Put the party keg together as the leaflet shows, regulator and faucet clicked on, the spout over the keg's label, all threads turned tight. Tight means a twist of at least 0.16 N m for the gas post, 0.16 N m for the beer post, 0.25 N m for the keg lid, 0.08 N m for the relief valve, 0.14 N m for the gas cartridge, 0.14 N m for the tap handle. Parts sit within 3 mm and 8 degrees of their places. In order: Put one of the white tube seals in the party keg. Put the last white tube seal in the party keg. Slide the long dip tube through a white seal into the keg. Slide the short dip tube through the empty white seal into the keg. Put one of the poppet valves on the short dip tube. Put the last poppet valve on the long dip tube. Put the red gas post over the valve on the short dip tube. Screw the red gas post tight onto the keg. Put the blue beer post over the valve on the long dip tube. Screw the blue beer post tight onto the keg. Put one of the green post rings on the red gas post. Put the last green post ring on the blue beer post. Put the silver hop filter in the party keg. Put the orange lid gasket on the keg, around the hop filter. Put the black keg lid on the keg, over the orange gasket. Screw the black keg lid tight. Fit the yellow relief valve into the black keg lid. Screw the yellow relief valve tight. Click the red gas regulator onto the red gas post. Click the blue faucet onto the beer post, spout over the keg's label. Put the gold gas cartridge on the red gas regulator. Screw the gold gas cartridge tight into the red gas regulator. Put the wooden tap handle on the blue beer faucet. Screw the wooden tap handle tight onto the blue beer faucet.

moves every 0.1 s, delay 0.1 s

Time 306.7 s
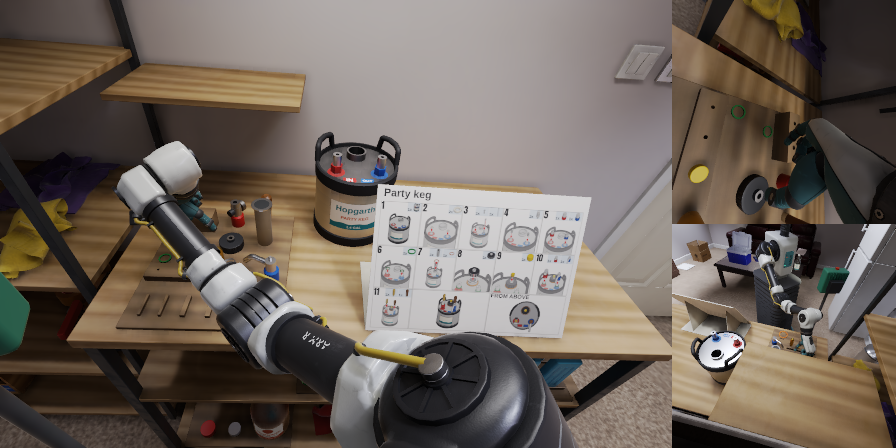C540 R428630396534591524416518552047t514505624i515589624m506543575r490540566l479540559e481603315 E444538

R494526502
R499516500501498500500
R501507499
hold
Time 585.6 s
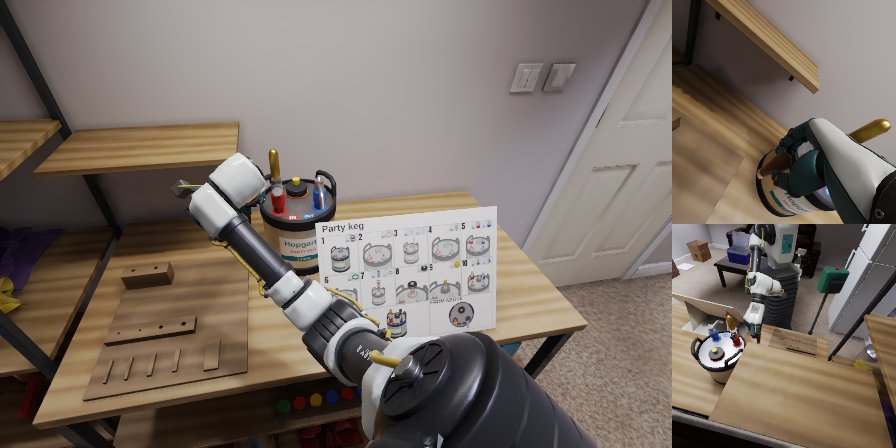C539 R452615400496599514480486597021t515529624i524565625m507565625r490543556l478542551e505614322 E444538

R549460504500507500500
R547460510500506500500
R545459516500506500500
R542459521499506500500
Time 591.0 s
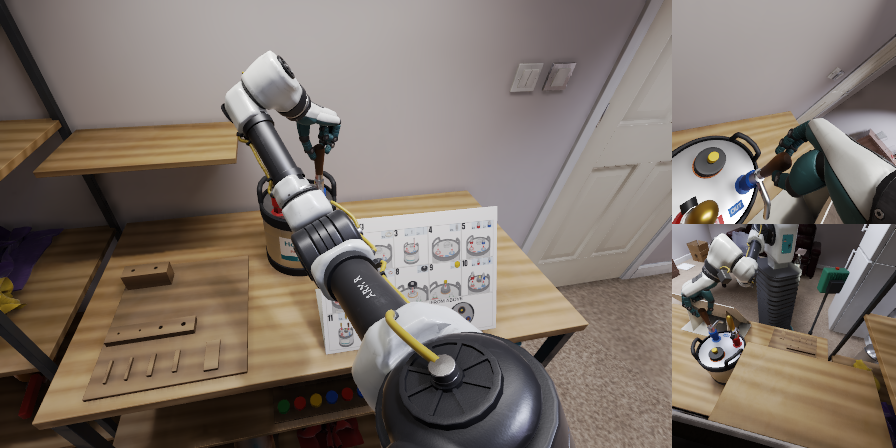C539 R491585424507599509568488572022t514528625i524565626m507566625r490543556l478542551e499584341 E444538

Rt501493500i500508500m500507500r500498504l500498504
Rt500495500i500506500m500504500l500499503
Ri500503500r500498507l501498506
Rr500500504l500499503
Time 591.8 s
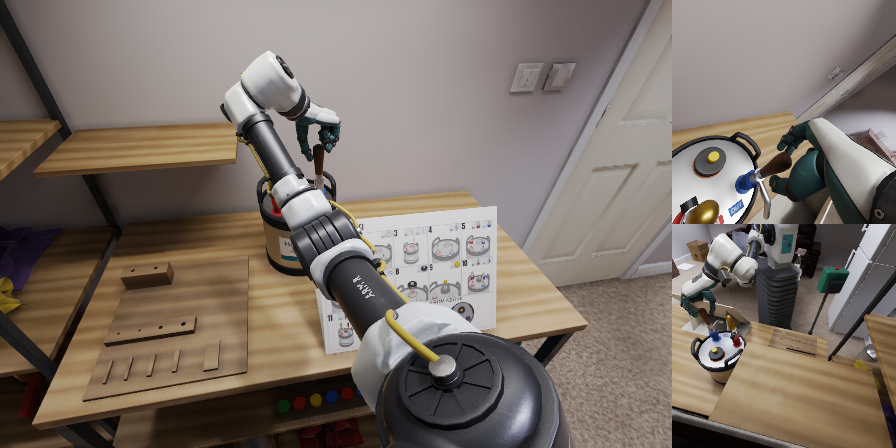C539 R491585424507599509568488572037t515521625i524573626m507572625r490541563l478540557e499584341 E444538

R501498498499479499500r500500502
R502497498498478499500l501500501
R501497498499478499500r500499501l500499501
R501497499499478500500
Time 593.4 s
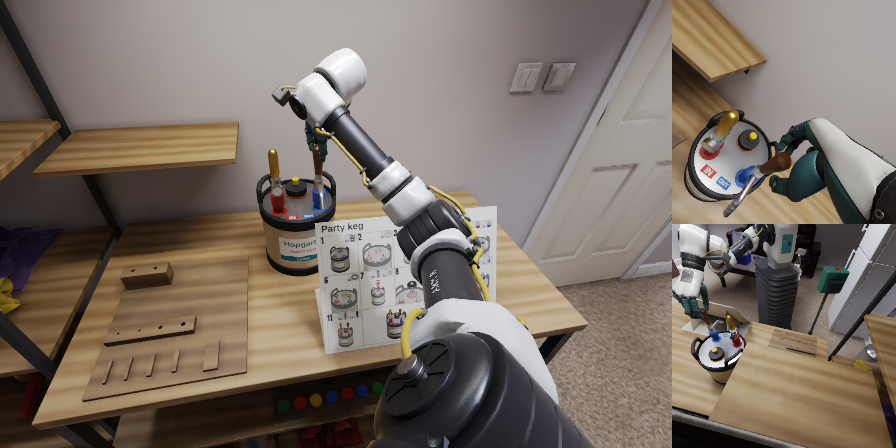C539 R491585424501600506465495593037t515521625i524573626m507572625r490540566l478539560e541580344 E444538

R501498499499478500500
R500497499499478500500
R500498499499478500500
R499498498498479500500
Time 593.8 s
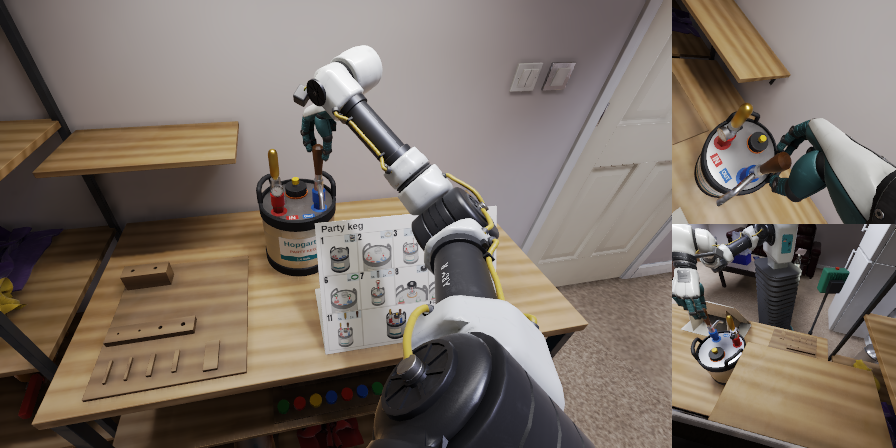C539 R491585424500600504439497579037t515521625i524573626m507572625r490540566l478539560e545575344 E444538

R500499498498478499500
R500498499499478499500
R500498499499478499500
R500498499499479500500t500507500i500492500m500494500
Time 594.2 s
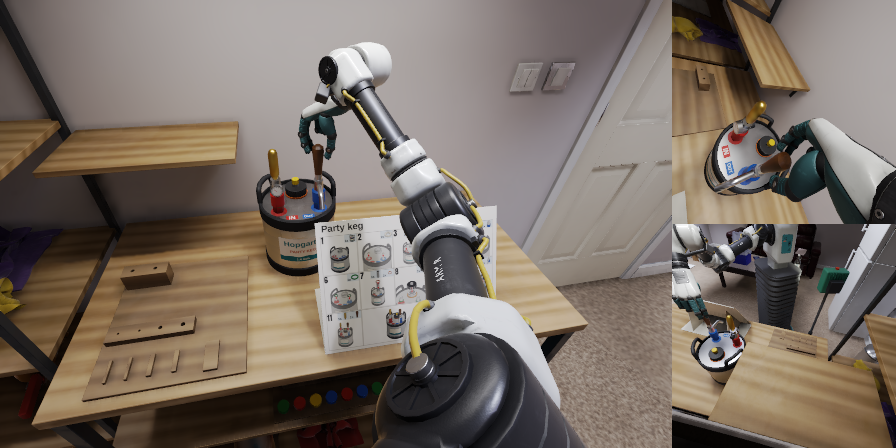C539 R491585424500600502419499558037t515521625i524573626m507572625r490540566l478539560e539574346 E444538

R500498498499478500500t500513500i500487500m500488500
R500498497499479499500i500490500m500488500
R500498497499486499500t501505499i499497499m500498499l501500499
Rt501508497i498496498m499498498r500500497l501500498
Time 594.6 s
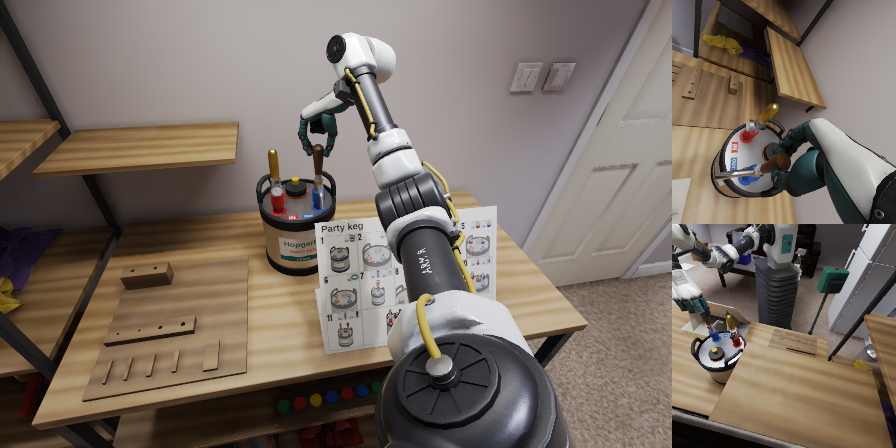C539 R491584424500600500406500533021t515528625i525564627m507564626r490540566l478539560e529570348 E444538

Rt501510496l501500497
Rt500511497i499493498m500495498r500500497
Rr500500497l501500497
Rr500500497
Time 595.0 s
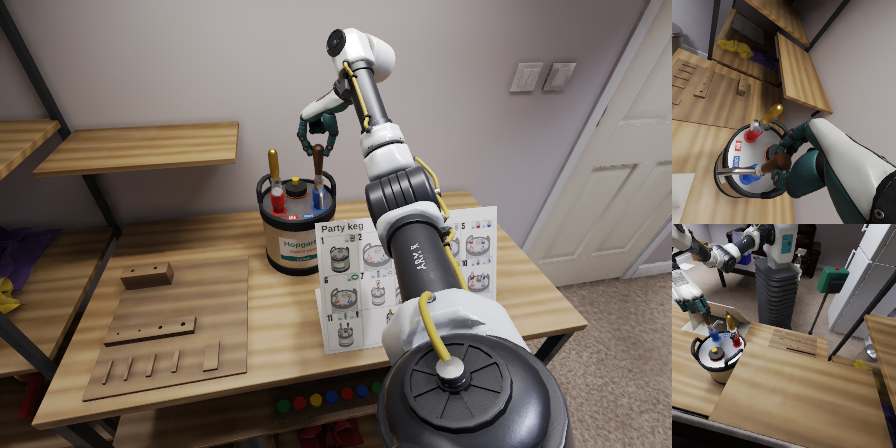C539 R491585424500600499404500528021t515529624i523565626m506565625r490540563l479539557e526569349 E444538

Rl501501498
R500497496r500500497l500500498
hold
Rr500501497l500500498
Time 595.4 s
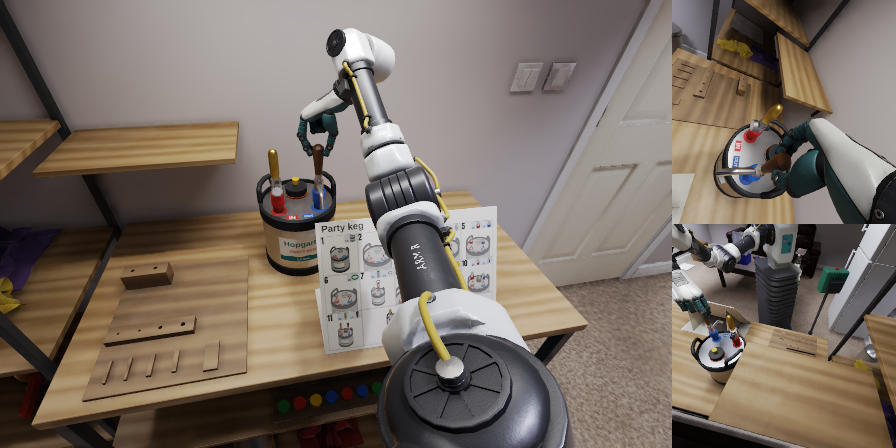C539 R491585424500600500404501528021t515529624i524564626m507565625r490540560l479539554e526569349 E444538

hold
hold
R501497497501515500500r499501499l500501499
R501497497501530500500
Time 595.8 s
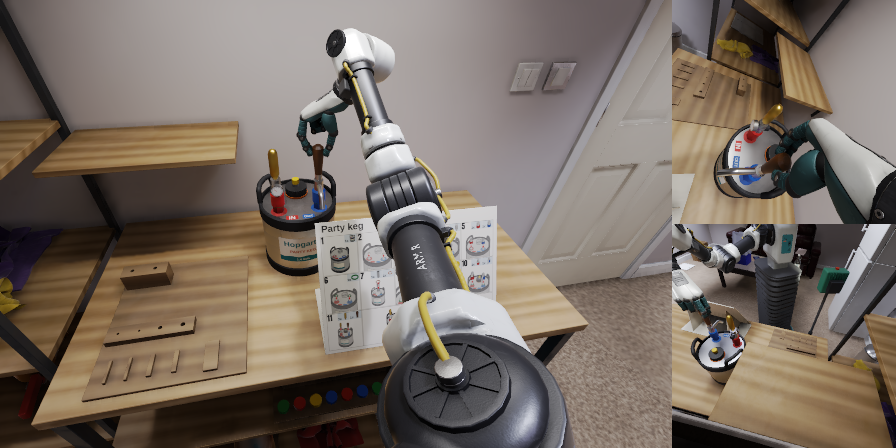C539 R491585424500600499404500529021t515529624i524564626m507565625r490541557l479539552e526569348 E444538

R501497496501539500500
R500497496500543500500r500501499l500501499
R500497497500547500500
R499498497500551500500
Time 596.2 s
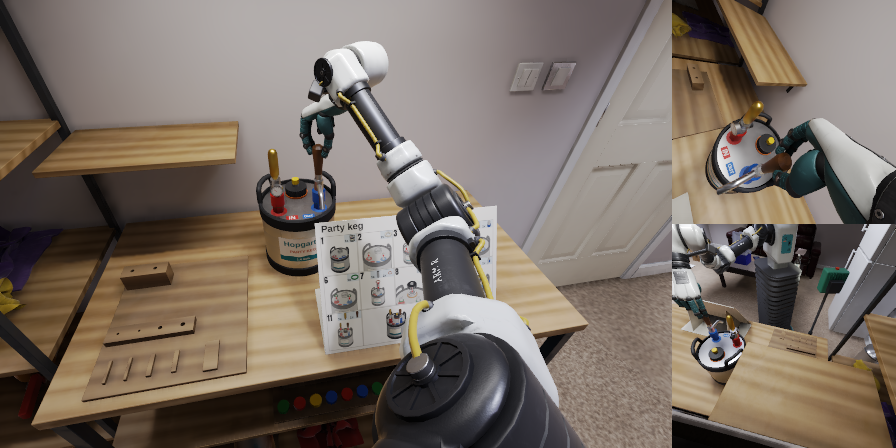C539 R491585424501600500437501578021t513529624i524564626m507566625r490542556l478541551e540576345 E444538

R499498497501554500500
R500497498500555500500
R500497498500556500500
R500498497500556499500t504510498m499493498r500501499l500501500
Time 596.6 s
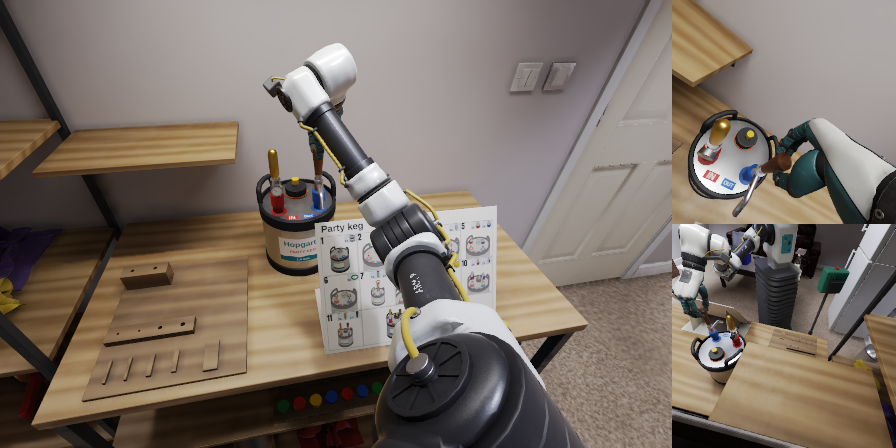C539 R491585424499600500503500600021t513529624i524564626m507566625r490542556l478541551e523585344 E444538

R500498497500556498500
R500497497499557498500
R499497496499552499500
R499497496500543499500t501511497m500496498
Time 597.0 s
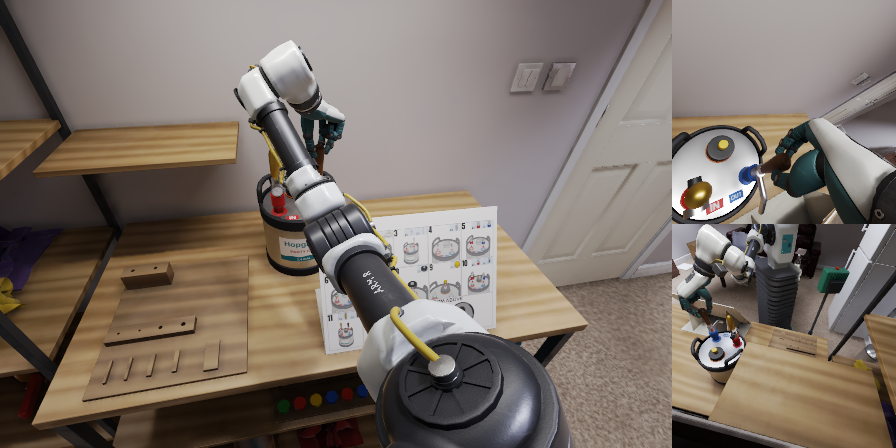C539 R491585424500600500563500578020t515529624i524564626m506564625r490543556l478542551e504582343 E444538

R499497497500535499500
R499497497499532499500t501510497
R500497497499517499500t501505499i500497499m500498499
R500497496500495499500t501500500i500501500m500499500
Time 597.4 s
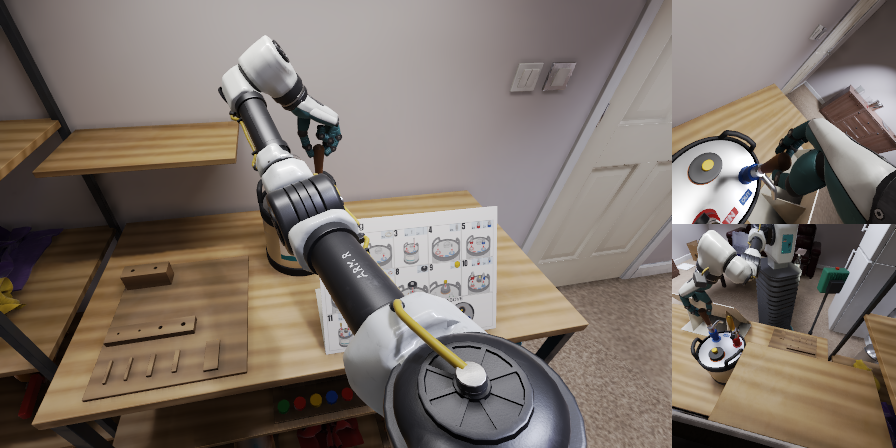C539 R491585424500600499591500541020t514529624i524564626m506565625r490543556l478542551e491569342 E444538

R500497496500476500500t501497500i500502500m500502500
R501497496500469500500t500495500i499504500m500504500
R501497497500462500500t500495500i500503500m500504500
R501498498500453500500
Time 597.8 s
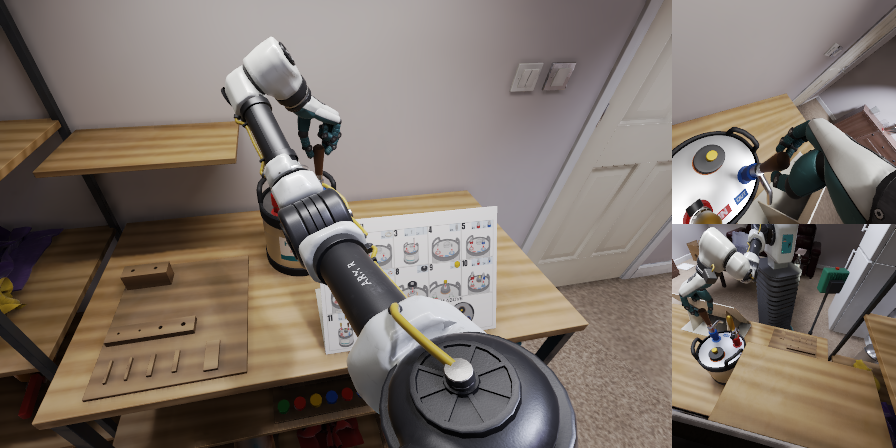C539 R491584424501600499576500566028t515526624i524569626m506568625r490543556l478542551e495575342 E444538

R501498499500447501500
R502498499500445501500i500501500r500499502l500499501
R502498498500444501500r500499504l501498503
R501497498500445501500r500498507l501498506
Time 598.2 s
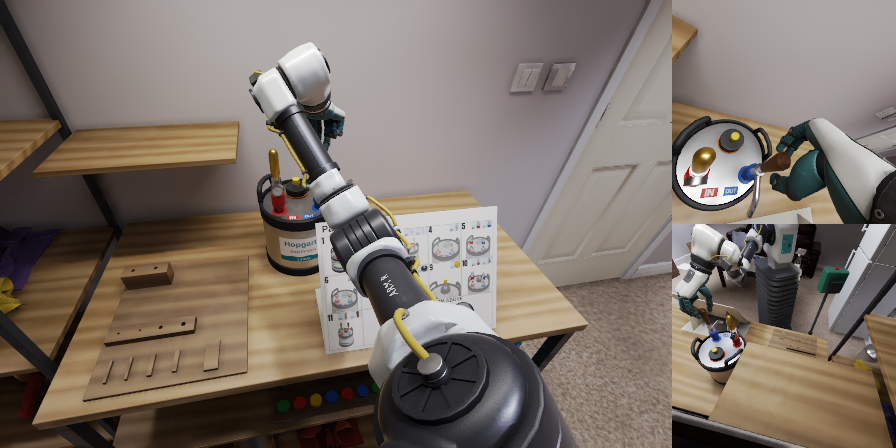C539 R492585424501600500517500599031t515523624i524570626m506570625r490542556l478542551e514585344 E444538

R500497498499445501500l500499504
R499497498499446501500i499499500r500499503
R500497498499448501500t500501500r500500502l500500502
R501497499499451502500t500510500i500493500m500490500r500500504l501499504
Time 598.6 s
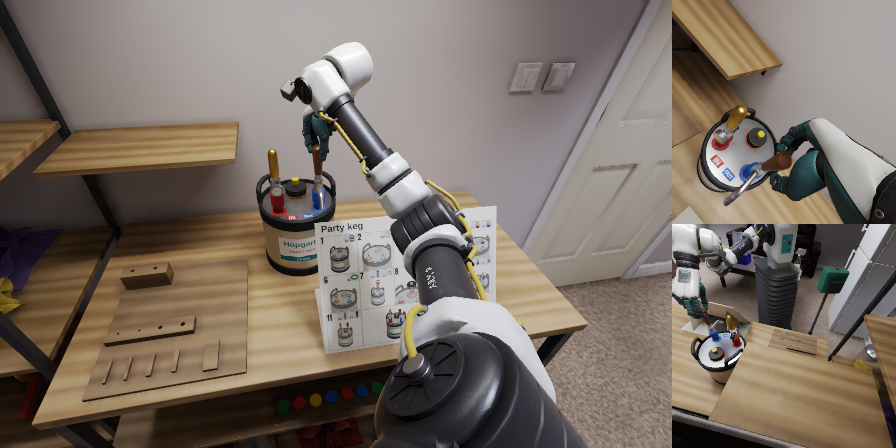C539 R491585423502600500447501585032t515523624i524570626m506570625r490541562l478540556e537579345 E444538

R501497501500455502500t500511500m500499500
R500498500500458502500t500505500i500493499
R500498498500468501500i499496499m500497499
R500498498500495500500t500504498i499495498m500493498r500500499l500500499
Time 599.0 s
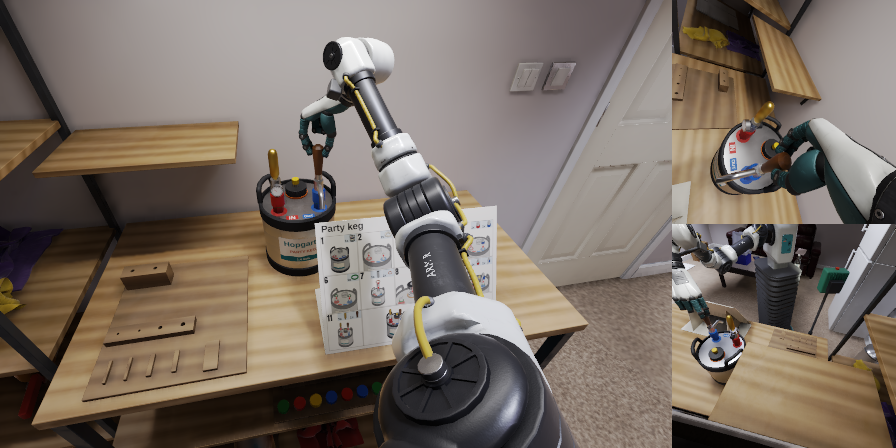C539 R491584424500600500409500541023t516529625i524565626m506569626r490541566l479539560e534573347 E444538

R501499498500522499500t500510497i499495499m500492498r500500497l501500497
R502499497501538499500t499509497i500497499m500495498
R501498497501544500500t500509498m500496499r500500497
R500498498501549500500t500509498i499496499m500494499r500500497l501500497
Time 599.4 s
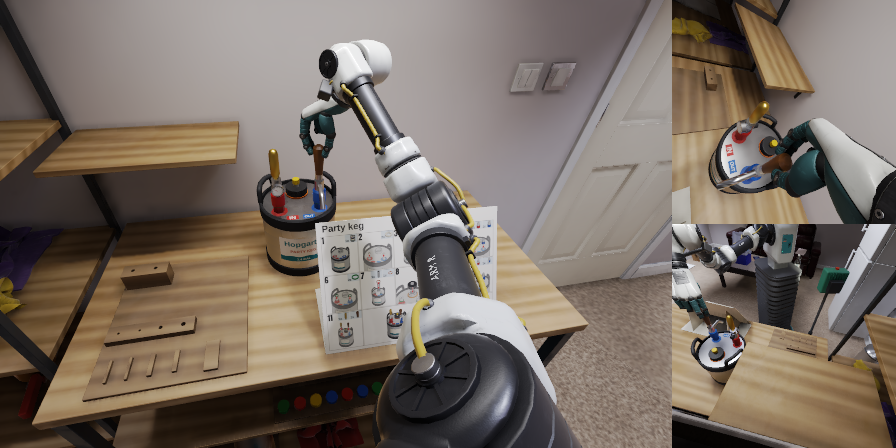C539 R491584424501600500427501569021t515530624i524564626m506567626r490540563l479539557e540575346 E444538

R500498498500552500500t501509498i499495499m500493498
R500498498500553500500t500508498r500500497
R500498498500555500500r500500497l500500498
R501498498500556499500l500500498
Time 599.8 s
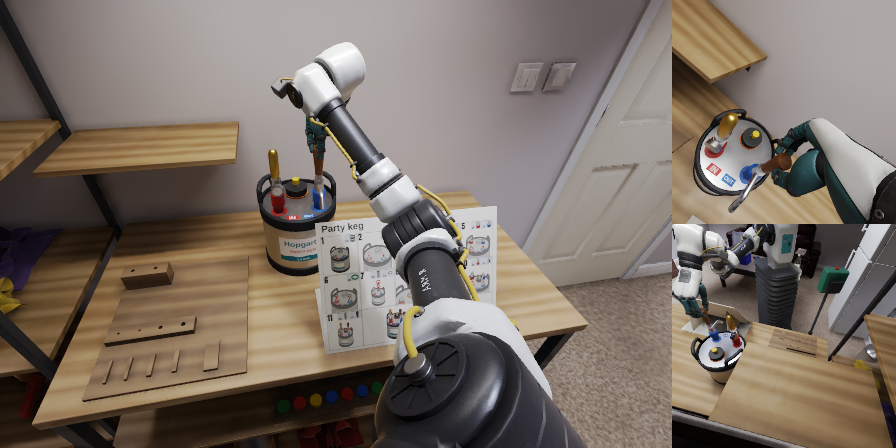C539 R491584424500600499480501598020t515530624i524564626m506567626r490540561l480539555e534581345 E444538

R501498498500555499500t500510497m500493497r500501497
R501498497500556498500l500501498
R501498497500556498500
R501498497500550498500r499501499
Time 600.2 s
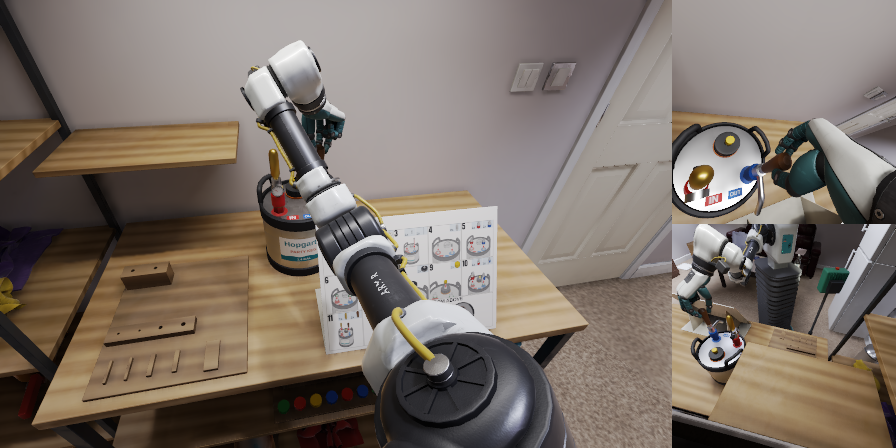C539 R491585424499600499550501586020t515530624i525565626m507567626r491541558l479540552e509584343 E444538

R501497497501541498500
R502497497501534498500m499492498r499501499l500501499
R502498497500530499500t500508498m499493498r500501499l500501500
R502498497500512500500t500503499i499498499m500497499
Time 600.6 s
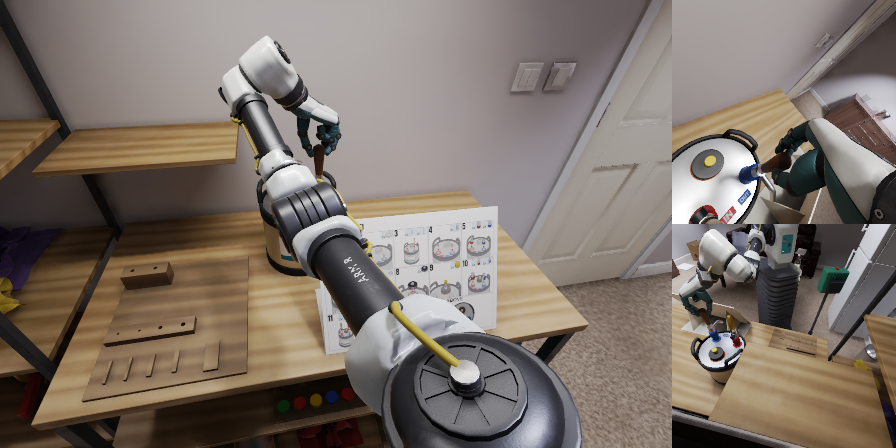C539 R491585424501600499590500544020t516530624i525565626m506566626r490542556l478541551e491568342 E444538

R502498496500490500500t500499500i500501500m501501500r500499501l500499501
R503498496500474500500t500497500i500503500m501503500
R503498497500468500500t499495500i500504500m500505500
R502498499500460500500
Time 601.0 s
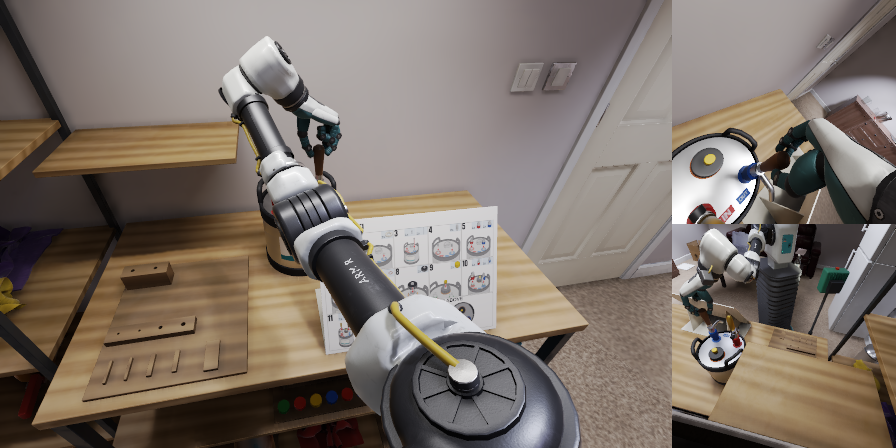C539 R491584423501600500581500558025t516528624i525568626m507569626r490541557l478540552e493573342 E444538

R501499500499451500500m500501500
R501499500499446500500i500501500r500500501l501500501
R502498499500444501500t500499500r500500502
R501497498500444501500i499500499r500499506l501499505
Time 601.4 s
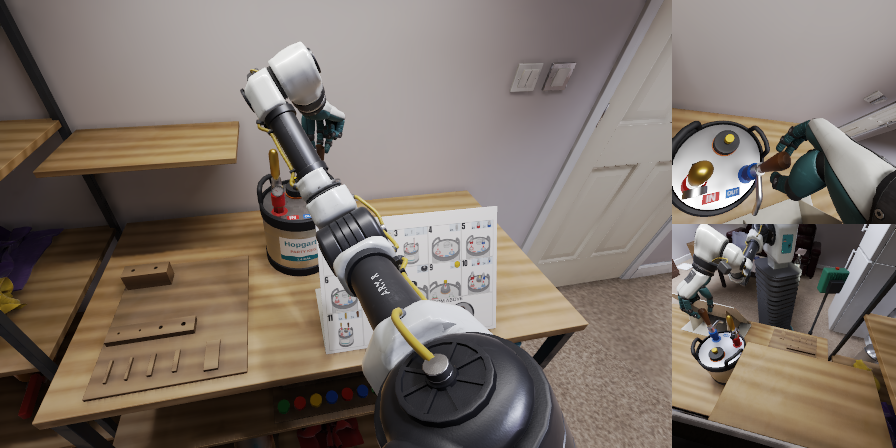C539 R492585424502600499531500595031t515525624i525571626m507571626r490541558l478540553e509584343 E444538

R501496497500444501500m500499499
R500497497500445501500
R500497498499447502500r500500502l500500502
R500497499499448502500r500500502l500500502
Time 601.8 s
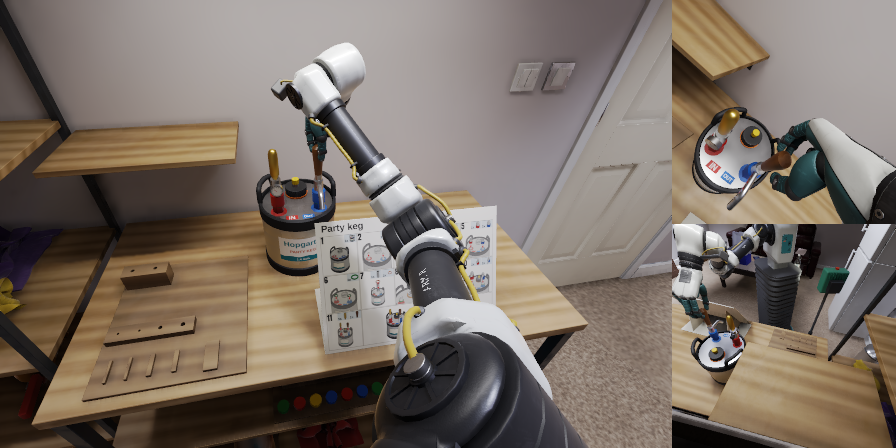C539 R491585424502600500460501592031t515524624i524570625m507570625r490540563l479539557e534581345 E444538

R500497500499451502500t500510500i500489500r500500502l500500502
R500497500500455502500r500500502
R500498500500458501500t500502500i500498500
R501498499501473501500t500500499i499503499m500498500r500500499
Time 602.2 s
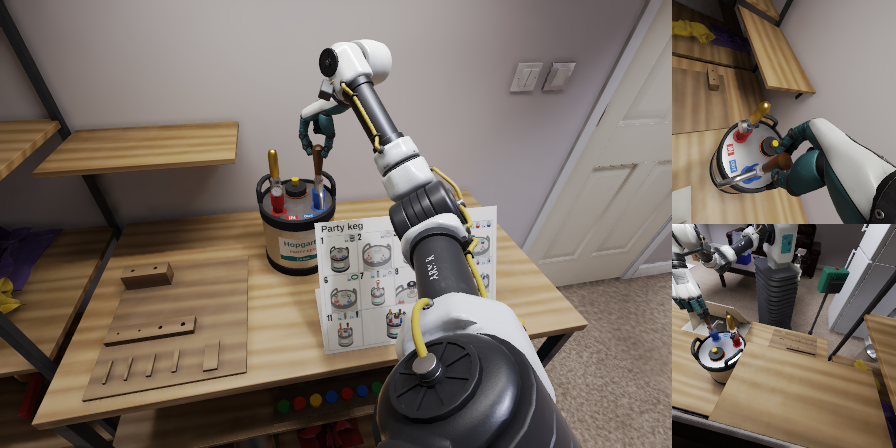C539 R491584424501600499414501550022t516530625i525565626m507570625r490540566l478539559e536574347 E444538

R500498498501501500500t500505498i499501499m499496499r500500497l501500497
R501498497501526499500i499499499
R501498497500540499500t500507498i499497499m500495499r500500497
R500498497500546500500t500504499m500497500r500500497l501501497
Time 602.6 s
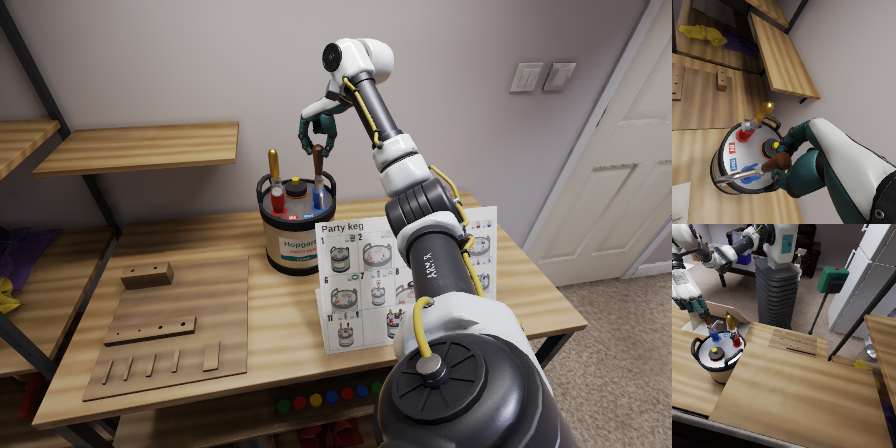C539 R492585424501600500416501555022t515530624i524567625m506568625r490540563l479539557e535573347 E444538

R499498497501548500500t501504499m500496499
R499498498501551500500t501505499i500496500r500500497
R499498498501553500500t502506499m500495499r500501497l500500498
R500498499500555500500t501507498i500495499l500500498
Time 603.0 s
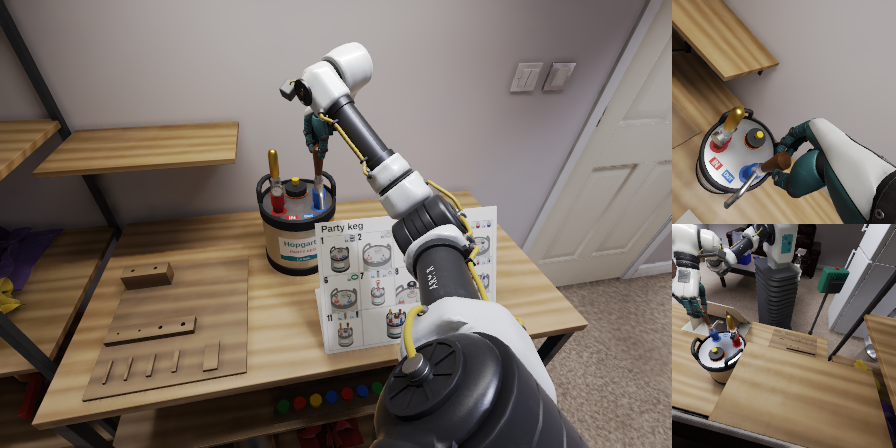C539 R491585424501600500466500594022t515530624i524567625m506567625r490540560l479540554e538579345 E444538

R500499498500555500500t501508498i499495499m500495499r500501498
R500499498500557500500m500495498r500501498l500501499
R499498497500556499500t501509498l500501499
R499498497499556498500
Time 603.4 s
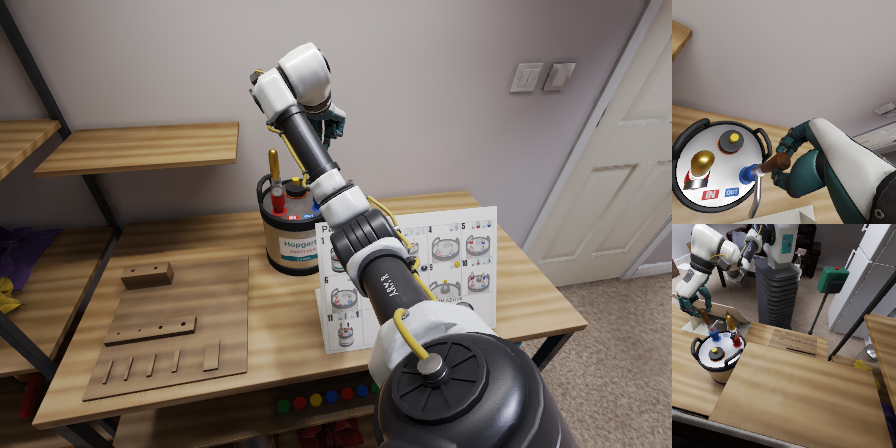C539 R492585424499600500537500593021t515530624i524566625m506566625r490541557l479540552e514585344 E444538

R500498497499548498500m500496499r499501499l500501499
R500498497500539498500
R501498498500533499500
R501498498500530500500t501505499i499497499m500497499r500501499
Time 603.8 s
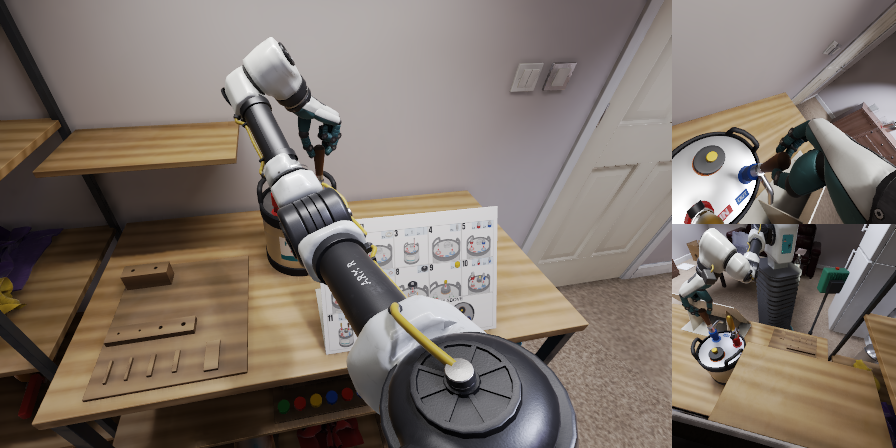C539 R491585424501600499586500551021t515530624i524566625m506566625r490542556l478541551e492572342 E444538

R501498497500520500500r500501500
Rl500500501
Rr500500501
Rt501507498i499496499m500496499
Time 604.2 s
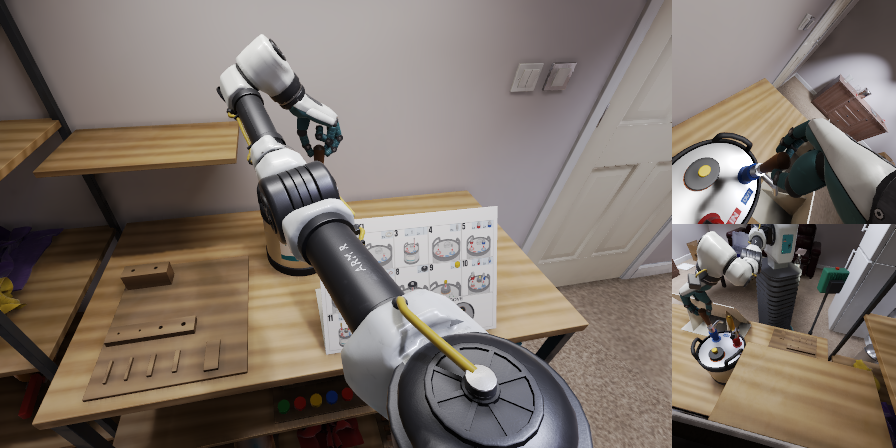C539 R491585424501600499594500535022t516529624i524566625m506566625r490543556l478541551e489564342 E444538

Rt501508498i499495499l501500500
R501498498500494500500t500504499i500498499m500498499
R501498498500483500500t499500500i501500500m500501500l500500499
R501498497500473500500t500498500i500502500m500503500l499500500
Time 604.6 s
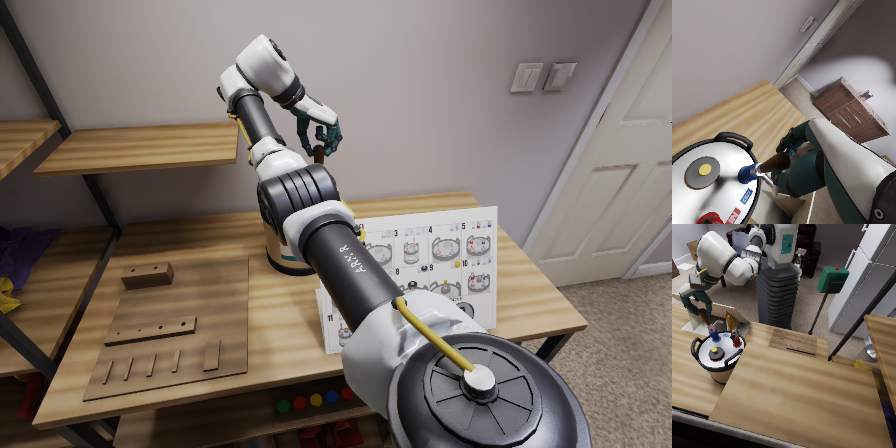C539 R491585424501600499592500539022t516529624i524567625m506566625r490542557l478542552e489565342 E444538

R501498497500469500500t500496500i500503500m500504500
R501498498500464500500t500497500
R500499499500454501500m500501500l501500500
R501499499500447501500t499498500r500500502l501500501
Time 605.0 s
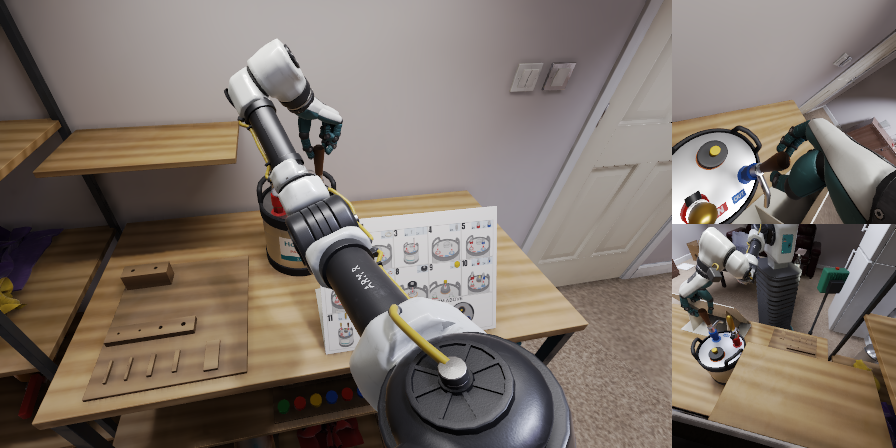C539 R491585424501600499567500575029t516526624i524570625m506570625r490542557l477541552e497578342 E444538

R502498498500445501500r500500504l501498505
R502497498500444501500l500499503
R500497498500445501500r500500504l501497504
R500497498500445501500r500497504l501499503
